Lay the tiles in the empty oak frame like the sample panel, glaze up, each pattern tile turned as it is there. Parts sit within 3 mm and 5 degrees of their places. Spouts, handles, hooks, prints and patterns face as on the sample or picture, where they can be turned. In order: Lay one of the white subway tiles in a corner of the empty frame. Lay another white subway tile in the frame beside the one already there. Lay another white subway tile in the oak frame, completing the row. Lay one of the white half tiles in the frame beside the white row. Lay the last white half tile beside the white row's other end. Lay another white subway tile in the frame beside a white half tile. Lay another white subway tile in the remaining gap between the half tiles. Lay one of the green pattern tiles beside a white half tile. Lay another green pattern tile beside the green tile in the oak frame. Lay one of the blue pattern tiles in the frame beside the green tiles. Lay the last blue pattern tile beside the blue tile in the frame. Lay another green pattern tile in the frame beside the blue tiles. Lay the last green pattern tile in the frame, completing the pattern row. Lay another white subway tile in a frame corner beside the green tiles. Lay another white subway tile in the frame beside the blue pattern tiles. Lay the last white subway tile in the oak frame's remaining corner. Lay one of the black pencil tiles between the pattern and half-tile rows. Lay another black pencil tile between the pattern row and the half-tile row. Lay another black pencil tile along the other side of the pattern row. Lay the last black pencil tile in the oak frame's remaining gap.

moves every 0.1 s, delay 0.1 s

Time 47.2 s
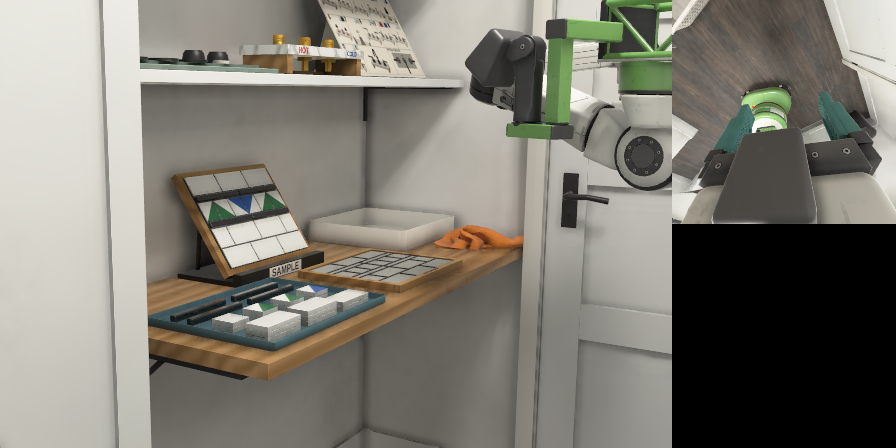C509 R657537683500600500583500556094e580492658

hold
B501499501
B505498504
B511496508
B516494513
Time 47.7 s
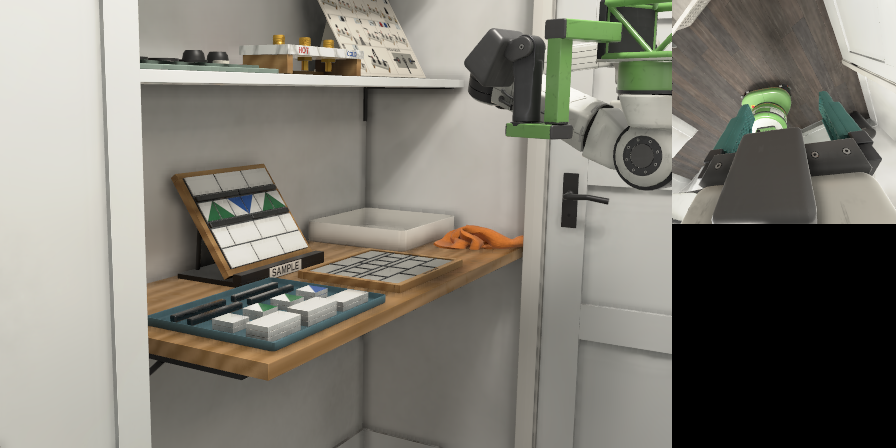C509 R656537684500600500583500556094e579492658

B521492517
B525490520
B529488523
B532487526
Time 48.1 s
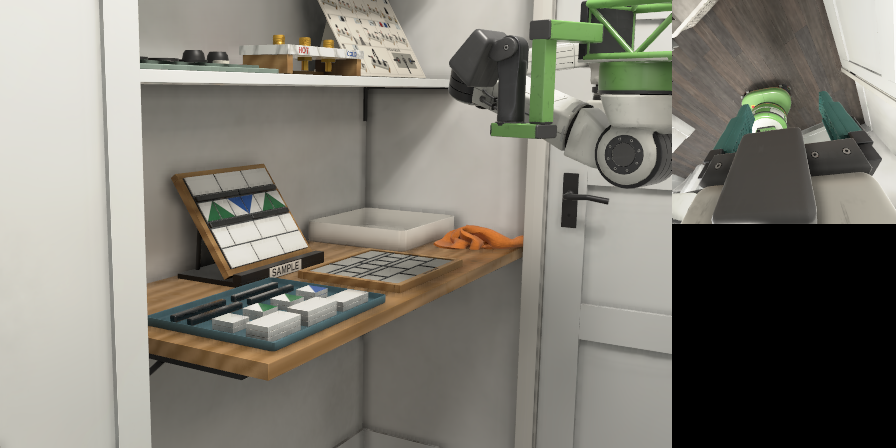C509 R642537695500600500579500562094e567492664

R500500500 B535486528
B538485529
B539485531
B539485531
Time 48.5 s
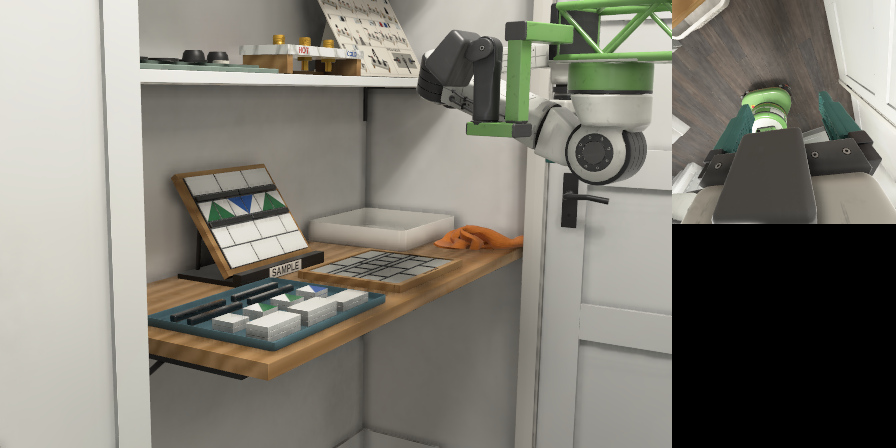C509 R623538707500600500573500568094e551492670

B539485531
B538485531
B537486529
B535487527
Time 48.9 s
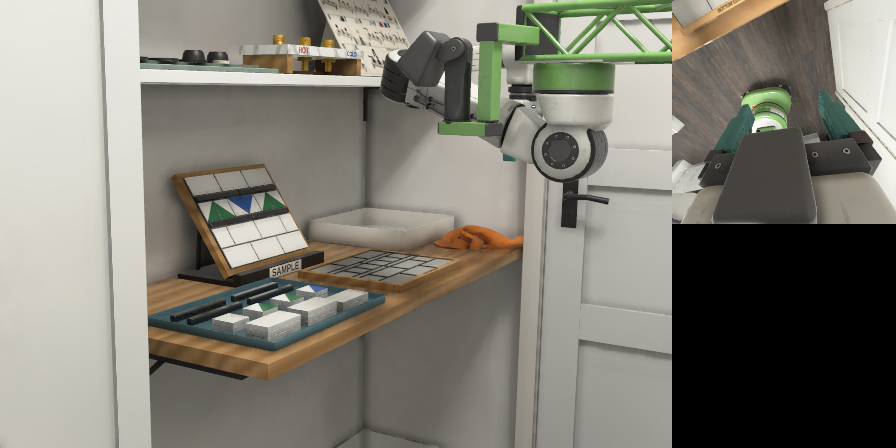C509 R602537719500600500566500575094e533492675

B531488525
B527489522
B523490519
B519492515
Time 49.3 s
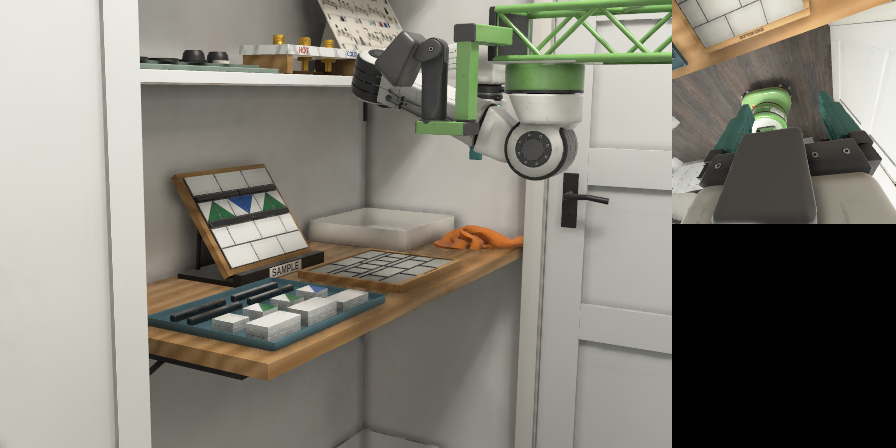C509 R585538726500600500561500579094e520492677

B514495511
B509497507
hold
hold
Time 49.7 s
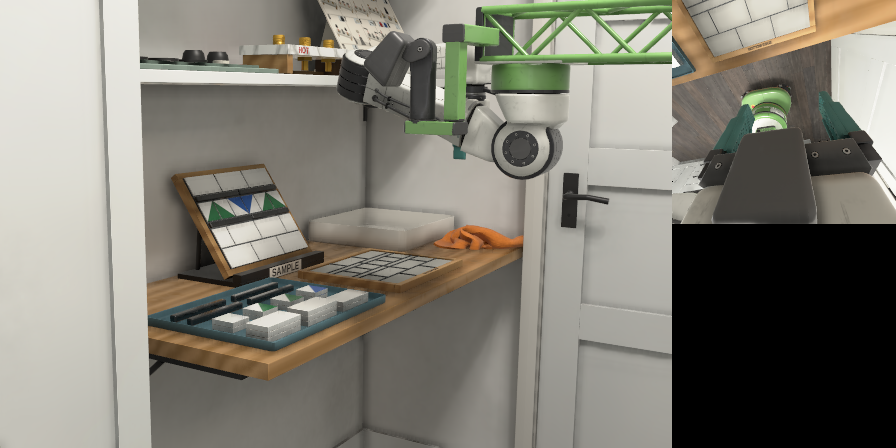C509 R579538728500600500559500581094e515492678

hold
hold
R496503496500502500469
R491506491500505500500
R483512484500510500500
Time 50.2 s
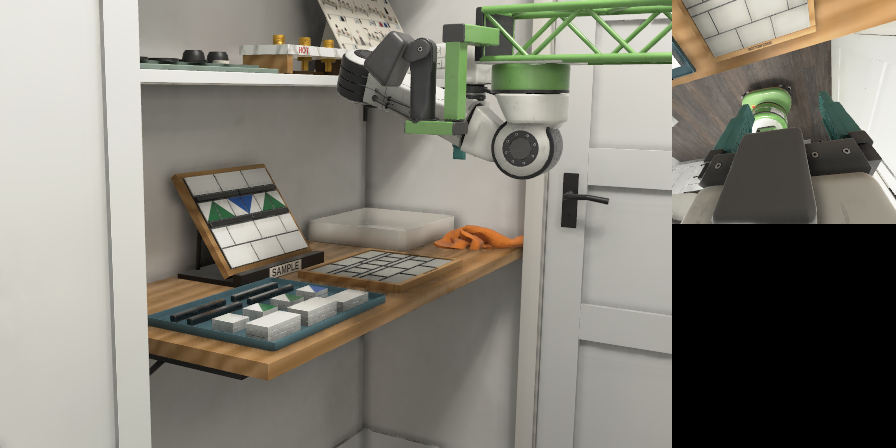C509 R579538727500600500560500580094e515493677

R476518477500515500500
R470522472500517500500
R468523469500518500500e477525460
R467524469500519500500e479527457
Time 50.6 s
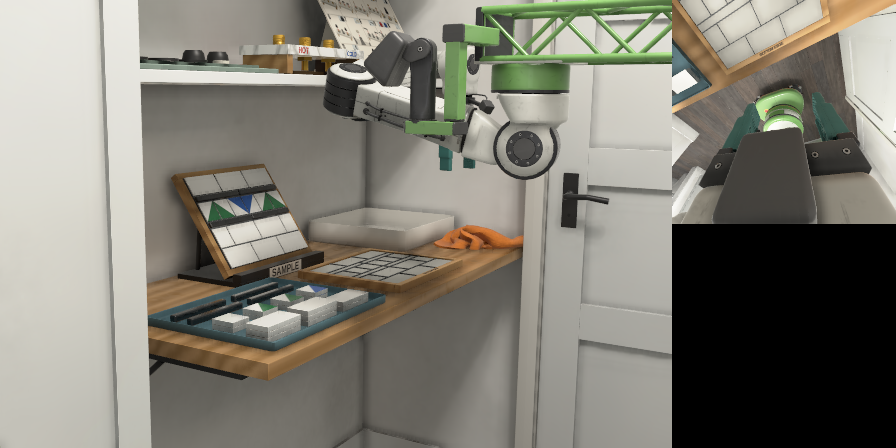C509 R570545719500600500574500567073e507501667

R466524469500520500500e482518450
R467524469499519500500e487510448
R467523468499519501500e490514449
R467524469500519500500e492527449
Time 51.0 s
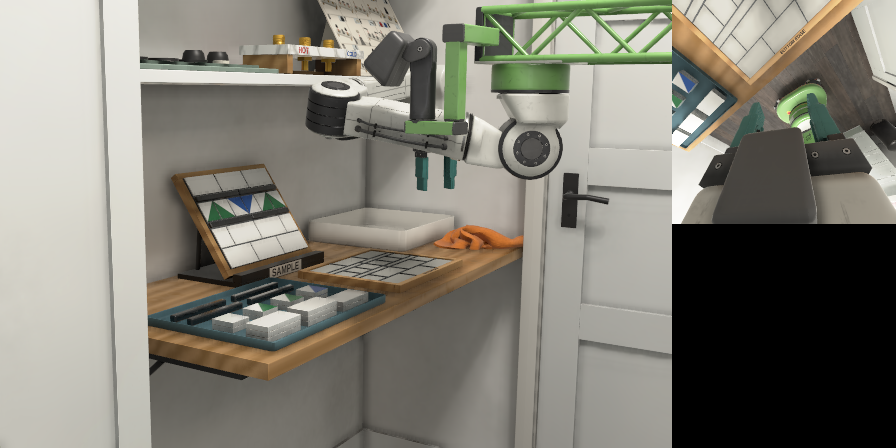C509 R556555706500600500589499545063e499509647

R467524469500520500500e494547453
R467524469500520500500
R467524469500519501500e504554454
R467523469499519501500e508540453
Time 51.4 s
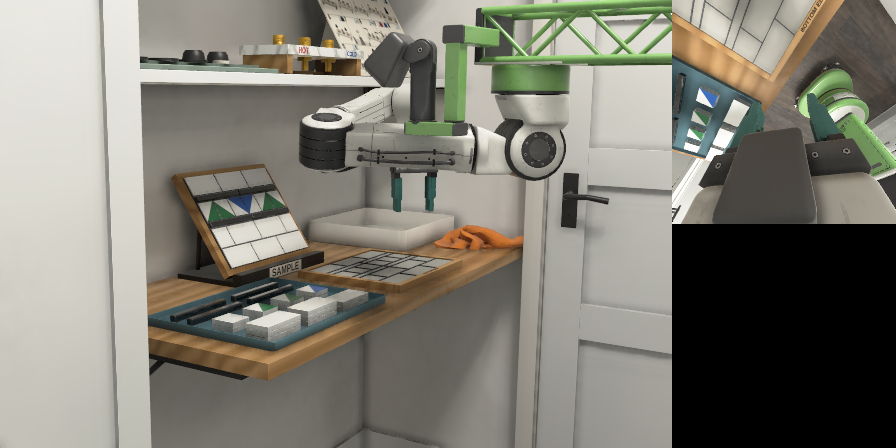C509 R542565693501600500598499518063e497525626

R500500500500501500500
R499501499500501500500
hold
hold
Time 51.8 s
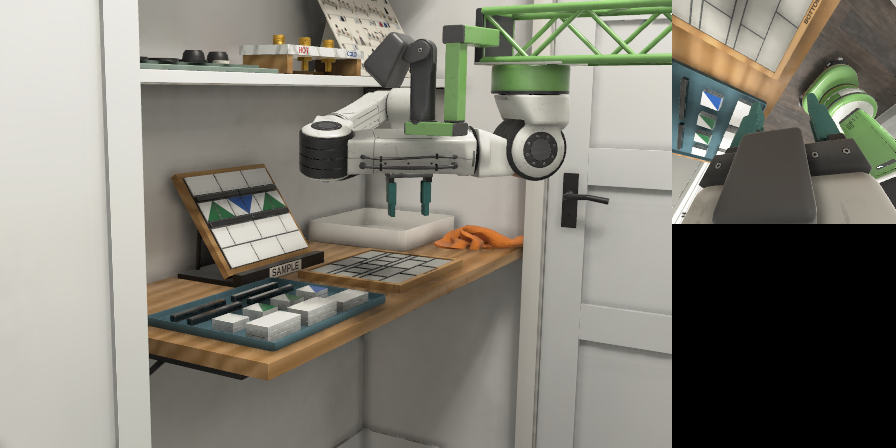C509 R541566692501600501599499515063e497526624

hold
hold
Re500513505
Re501524510
Re501527510
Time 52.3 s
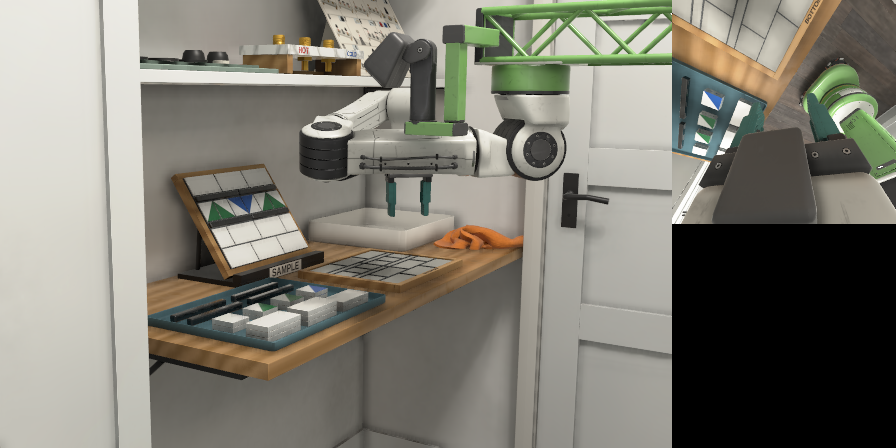C509 R541566692501600501599499515063e497531626

hold
hold
hold
R496503496500502500500e500495489
